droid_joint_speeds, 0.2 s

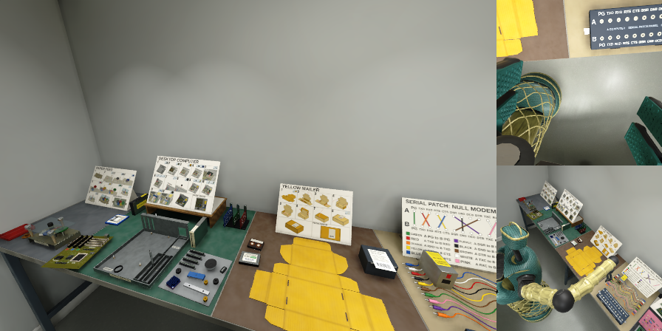R joints 152 33 30 94 -42 -77 28, 740 -286 476, 0 0 -100, 0 -100 0, 112. Torso joints 722. Base. Head 37 19. Camera 125 55 754, 76 57 -32, 60 -80 0

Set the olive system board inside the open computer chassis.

[0.00, 0.00, 0.00, 0.00, 0.00, 0.00, 0.00, 0.00, 0.000, -0.003, 0.000, 0.01, 0.00, 0.00]
